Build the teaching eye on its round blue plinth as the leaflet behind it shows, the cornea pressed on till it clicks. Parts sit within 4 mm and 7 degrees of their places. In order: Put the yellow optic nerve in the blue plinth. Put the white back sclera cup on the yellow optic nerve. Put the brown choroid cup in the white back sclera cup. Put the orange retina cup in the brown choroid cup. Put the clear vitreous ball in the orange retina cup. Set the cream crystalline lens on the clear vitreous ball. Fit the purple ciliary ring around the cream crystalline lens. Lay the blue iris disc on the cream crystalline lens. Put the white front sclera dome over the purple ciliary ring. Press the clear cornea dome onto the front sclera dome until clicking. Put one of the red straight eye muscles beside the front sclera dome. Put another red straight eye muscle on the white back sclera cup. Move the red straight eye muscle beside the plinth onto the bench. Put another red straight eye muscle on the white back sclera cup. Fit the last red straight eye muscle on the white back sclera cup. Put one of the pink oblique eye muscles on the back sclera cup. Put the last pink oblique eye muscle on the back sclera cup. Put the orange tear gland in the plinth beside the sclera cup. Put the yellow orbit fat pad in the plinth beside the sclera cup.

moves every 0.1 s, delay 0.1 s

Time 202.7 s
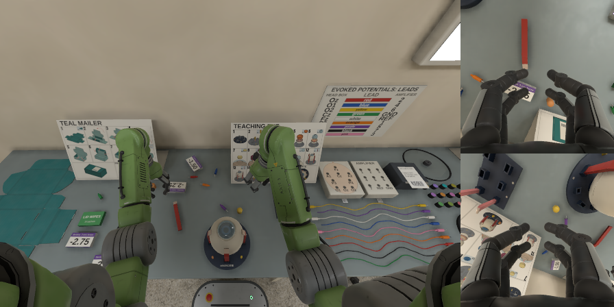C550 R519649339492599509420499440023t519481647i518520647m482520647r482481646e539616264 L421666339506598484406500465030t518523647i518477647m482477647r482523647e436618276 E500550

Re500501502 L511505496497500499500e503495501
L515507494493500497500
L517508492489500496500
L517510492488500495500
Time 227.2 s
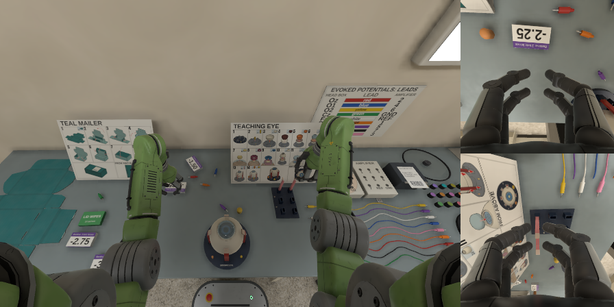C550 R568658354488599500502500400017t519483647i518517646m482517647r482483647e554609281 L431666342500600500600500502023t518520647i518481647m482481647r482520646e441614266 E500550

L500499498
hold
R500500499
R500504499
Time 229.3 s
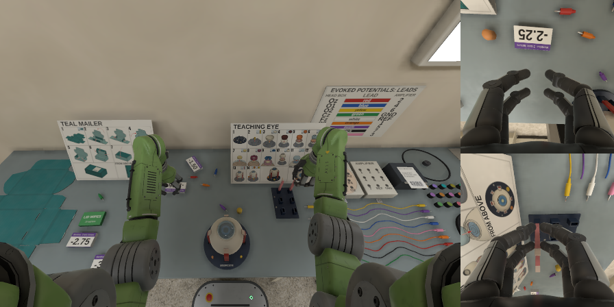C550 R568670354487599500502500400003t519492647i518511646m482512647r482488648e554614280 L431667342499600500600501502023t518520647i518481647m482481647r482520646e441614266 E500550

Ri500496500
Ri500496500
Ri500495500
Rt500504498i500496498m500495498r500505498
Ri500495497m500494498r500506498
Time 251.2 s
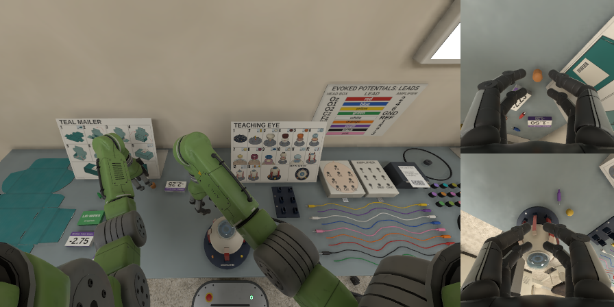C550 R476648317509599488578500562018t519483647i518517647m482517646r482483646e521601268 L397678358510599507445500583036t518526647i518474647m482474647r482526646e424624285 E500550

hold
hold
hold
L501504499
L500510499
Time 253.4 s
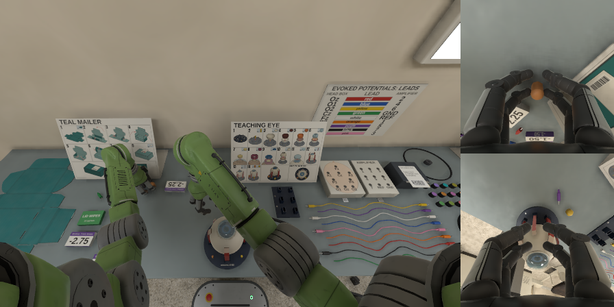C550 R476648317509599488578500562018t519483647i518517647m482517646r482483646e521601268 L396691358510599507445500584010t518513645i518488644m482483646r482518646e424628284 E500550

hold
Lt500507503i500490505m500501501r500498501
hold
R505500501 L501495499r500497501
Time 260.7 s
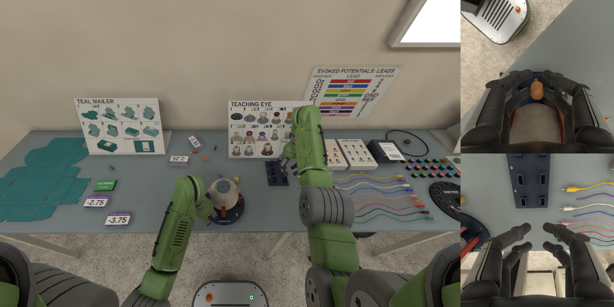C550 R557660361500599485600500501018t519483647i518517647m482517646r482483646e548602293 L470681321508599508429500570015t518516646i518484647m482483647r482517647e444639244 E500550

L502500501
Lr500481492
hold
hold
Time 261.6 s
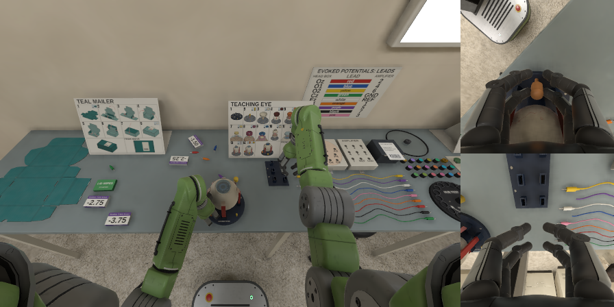C550 R557660361500599485600500501018t519483647i518517647m482517646r482483646e548602293 L470684321508599509429500570015t518516646i518484647m482483647r482517647e444640243 E500550

L500508499r500480492
L499509500
L499507499
L500503499
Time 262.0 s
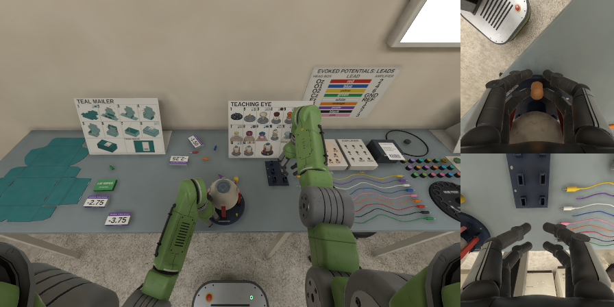C550 R557660361500599485600500501018t519483647i518517647m482517646r482483646e548602293 L470688321509599508429500570015t518516646i518484647m482483647r482517647e444640243 E500550

Lm500520492
hold
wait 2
Lt500503500i500497500m500517492r500483492
Lt500508500i500492500m500512493r500488493
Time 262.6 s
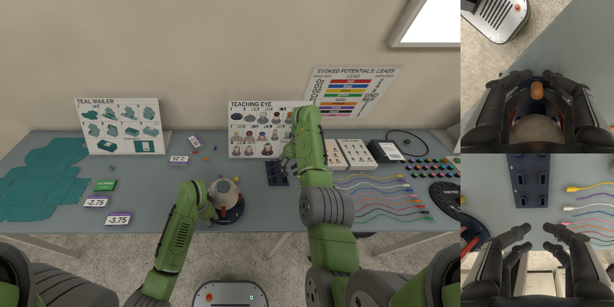C550 R557660361500599485600500501018t519483647i518517647m482517646r482483646e548602293 L470688321509599509429500570016t518516646i518484647m482483647r482517647e444640243 E500550

Lm500510493r500489493
Lm500509494r500490494
Lm500508496r500491496
Lm500508497r500493497
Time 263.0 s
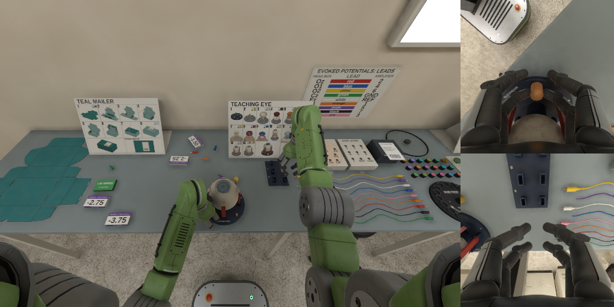C550 R557660361500599485600500501018t519483647i518517647m482517646r482483646e548602293 L470688321509599509429500570031t518524646i518477647m482482644r482517644e444640243 E500550

Lm500507498r500494498
Lm500506498r500495498
Lm500505499r500496499
Lm500504499r500497499
Lm500502500r500498500
Lm500502500r500499500
Lm500501501r500500501
L499500499m500500501r500501501
L499500498m500499501r500502501
Lm500498500r500502500
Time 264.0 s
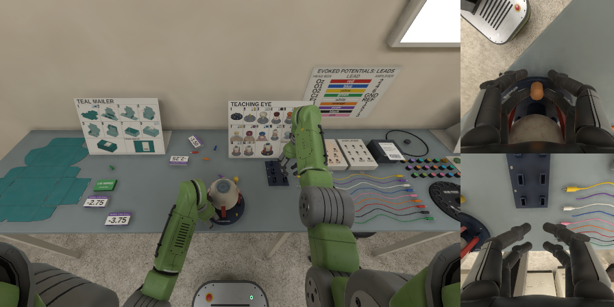C550 R557660361500599485600500501018t519483647i518517647m482517646r482483646e548602293 L470688321509599509429500570031t518524646i518477647m482481646r482519646e444641242 E500550

Lm500497501r500504501
Lm500496501
hold
Lm500498500
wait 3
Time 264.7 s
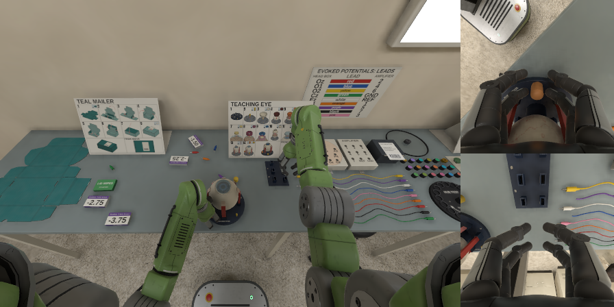C550 R557660361500599485600500501018t519483647i518517647m482517646r482483646e548602293 L470688321509599509429500570031t518524646i518477647m482477647r482523647e444641242 E500550

R505499501500501500500 L500491499
R511499504500503500500 L499483499
R519499509500504500500 L496476500
R526499512500504500500 L491474502500503500500t500502500i500497500m500497500r500503500
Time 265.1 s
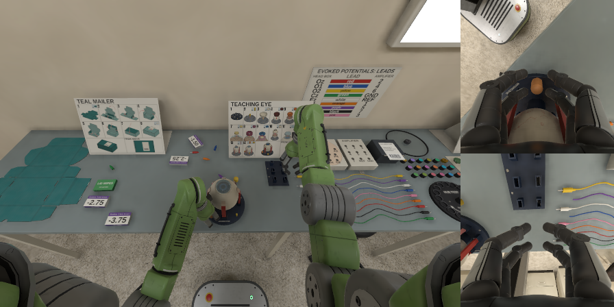C550 R561660363500599484600500497018t519483647i518517647m482517646r482483646e551601297 L469682321509599509429500570031t518524646i518477647m482477647r482523647e444639243 E500550

R530498514501501500500 L483479507499513500500
R529499513501498500500 L476485514499524501500i500498500
R522499510 L475490523500531501500m500499500
R514498506501499500500 L479493532500536501500
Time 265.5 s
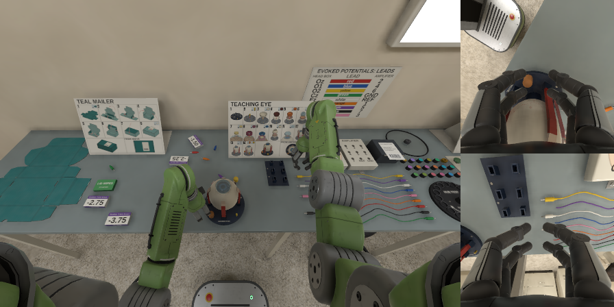C550 R572660368499599484600500497018t519483647i518517647m482517646r482483646e555599302 L461675326510599506449500586035t518526646i518474647m482474647r482526647e445636247 E500550

R506498502 L486494538500538501500
L493495541500537501500
L501496542501537502500
L509496542502537501500
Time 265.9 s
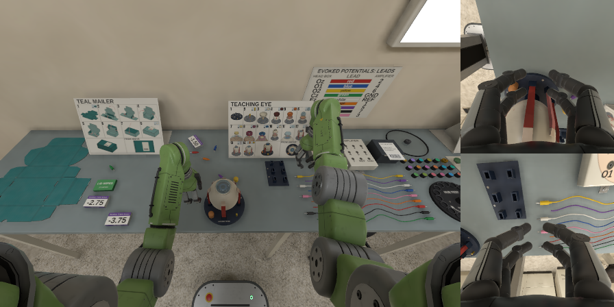C550 R575659369499599485600500498018t519483647i518517647m482517646r482483646e558598303 L457673345510599498509501600036t518526646i518474647m482474647r482526647e446627270 E500550

L518496541502537501500
L525497539502537501500
L532497536502536501500
L538498531502535500500
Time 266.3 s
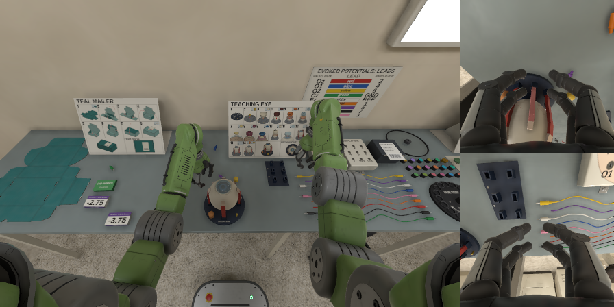C550 R575659369499599485600500498018t519483647i518517647m482517646r482483646e557598303 L467672362507600493560501580036t518526646i518474647m482474647r482526647e451618289 E500550

L543499525502535500500
L546500519502535500500
L548502515503533500500
L547505511503529499500
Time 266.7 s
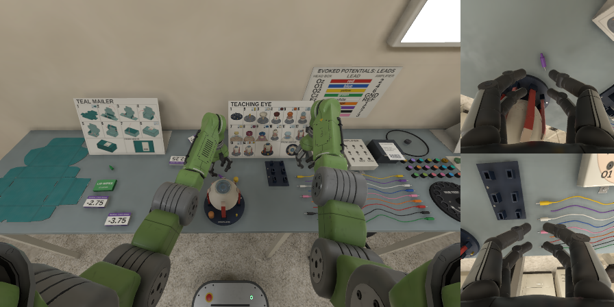C550 R575659369499599485600500498018t519483647i518517647m482517646r482483646e557598303 L485672371502600492592501540036t518526646i518474647m482474647r482526647e462609302 E500550

L539509507502519499500
L529511504501509499500
L517512501501503499500
L508511499
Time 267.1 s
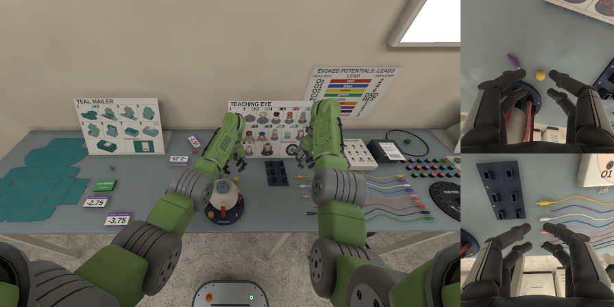C550 R575659369499599485600500498018t519483647i518517647m482517646r482483646e557598303 L497676374501600492597501522036t518526646i518474647m482474647r482526647e468604307 E500550

L503507498
hold
L500500499
hold
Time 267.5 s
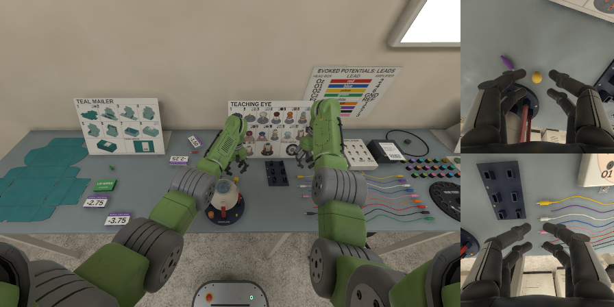C550 R575659369499599485600500498018t519483647i518517647m482517646r482483646e557598303 L499679374502600493597500522036t518526646i518474647m482474647r482526647e470605308 E500550

hold
hold
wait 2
L498499497
R498499498 L497498497
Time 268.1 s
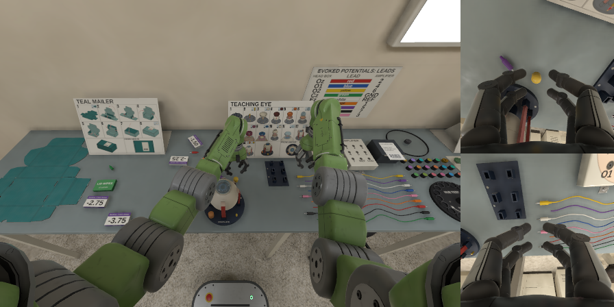C550 R575659369499599485600500498018t519483647i518517647m482517646r482483646e557598303 L499679374502600493597500522036t518526646i518474647m482474647r482526647e470605307 E500550

hold
hold
hold
L499505497
L499511497
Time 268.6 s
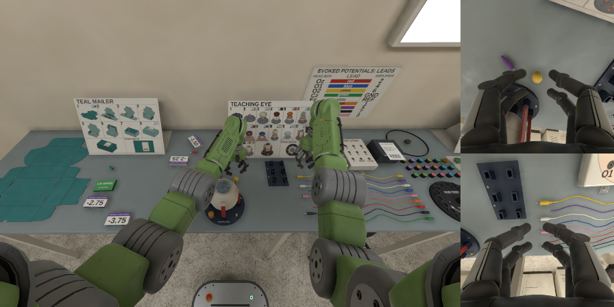C550 R575659369499599485600500498018t519483647i518517647m482517646r482483646e557598303 L499679374502600493597500522036t518526646i518474647m482474647r482526647e469606307 E500550

L498518497501500500500
L498522497t500498500i500503500m500503500r500497500
L498521498i500504499m500504499r500496499
L499515499t500494499i500510498m500509498r500491498
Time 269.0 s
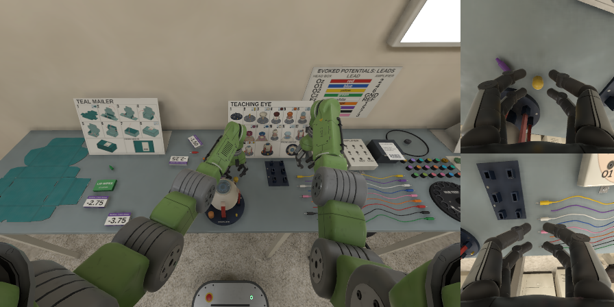C550 R575659369499599485600500498018t519483647i518517647m482517646r482483646e557598303 L499687373502600493597500522035t518525646i518474647m482474647r482526647e470607307 E500550

L499509498t500500501i500501500m500501500r500499500
L499504498t500497499i500505499m500505499r500495499
Lt500501501i500497501m500498501r500503501
hold
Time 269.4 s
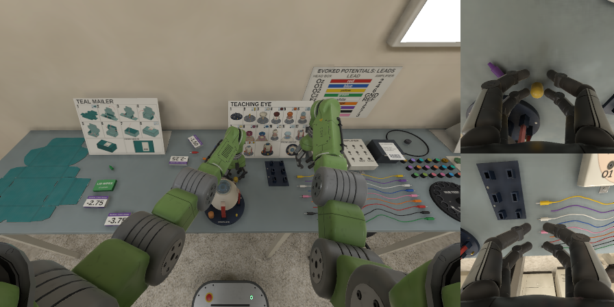C550 R575659369499599485600500498018t519483647i518517647m482517646r482483646e557598303 L499692374502600493597500522026t518522646i518480646m482480646r482520646e470607308 E500550

Lt500499501i500501501m500501501r500499501
Lt500495500i500504500m500504500r500496500
Lt500494500i500505500r500495500
Lt500498499i500502499m500502499r500498499
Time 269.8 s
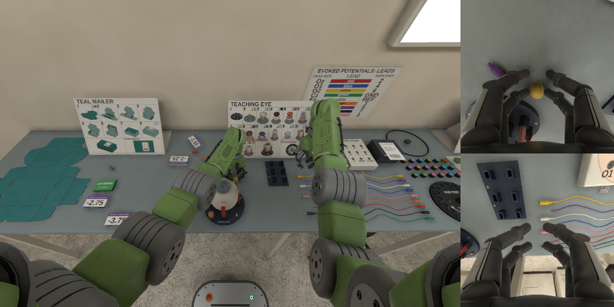C550 R575659369499599485600500498018t519483647i518517647m482517646r482483646e557598303 L499692374502600493597500522020t518518647i518482647m482481646r482519647e470607308 E500550

Lt500496498i500506498m500506498r500494498
Lt500494497i500510496m500511496r500489496
Lt500492497i500511496m500513496r500487496
Lt500495498m500512496r500488496
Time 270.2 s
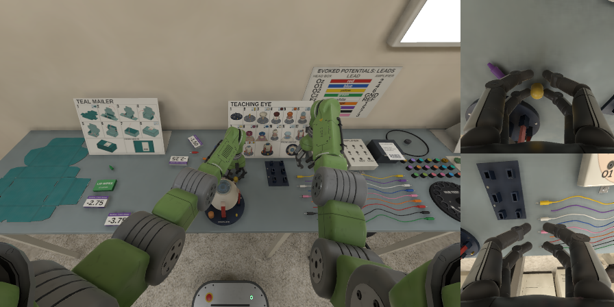C550 R575659369499599485600500498018t519483647i518517647m482517646r482483646e557598303 L499692374502600493597500522006t518512644i518491643m482483646r482518646e470607308 E500550

hold
hold
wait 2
R505499496 L499490498
R512501493 L500482497500499500500
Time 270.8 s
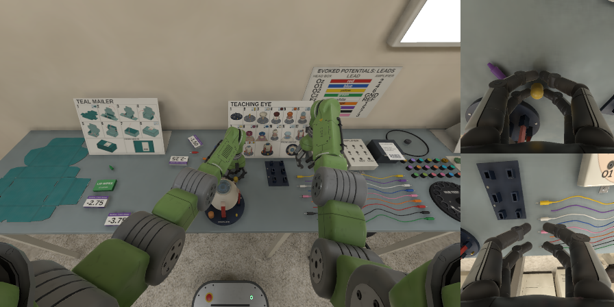C550 R575659369499599485600500498018t519483647i518517647m482517646r482483646e557598302 L499692374502600493597500522000t518510643i518494642m482483646r482517646e470608308 E500550

R521503489500503500500 L504476495500493500500
R529504486500506499500 L510473492500485500500
R536505484500508499500 L514476491500474500500
R540506483500509500500 L516483490499466501500
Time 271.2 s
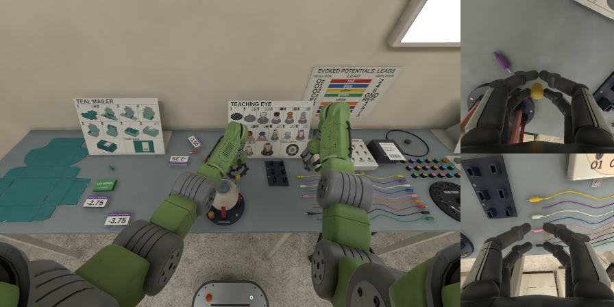C550 R586661365499599485600500492018t519483647i518517647m482517646r482483646e563599300 L502681372503600495592499538000t518510643i518494642m482483646r482517646e471609304 E500550

R538507484500508500500 L517488489499462500500
R533506487500507499500 L517490487500460500500
R523504490 L517491484500460500500
R514501492 L517492483499460500500
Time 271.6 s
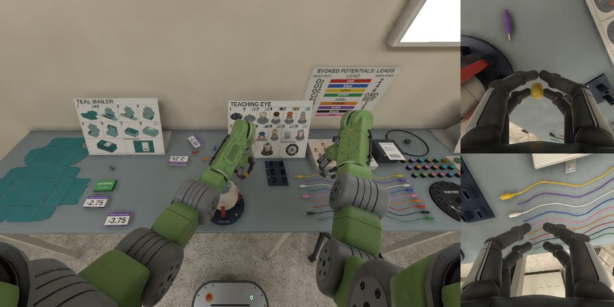C550 R601664359497599485598500480018t519483647i518517647m482517646r482483646e570600298 L510676367505600497556500583000t518510643i518494642m482483646r482517646e472613299 E500550

R506499495 L517494481499461500500
L516496478500461500500
L515498476500460500500
L514498474500460499500
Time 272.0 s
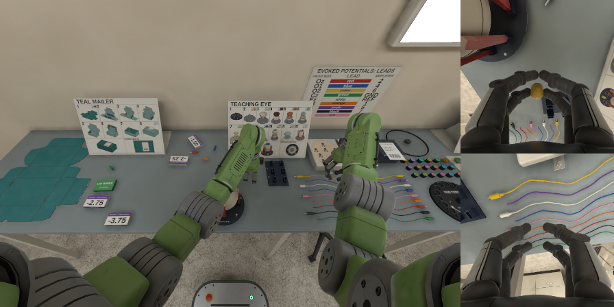C550 R604665358497599485598500481018t519483647i518517647m482517646r482483646e571600298 L518674359506600500500500600000t518510643i518494642m482483646r482517646e474619292 E500550

L512499473499460500500
L510500472499461500500
L508501472500461500500
L506502472500460500500
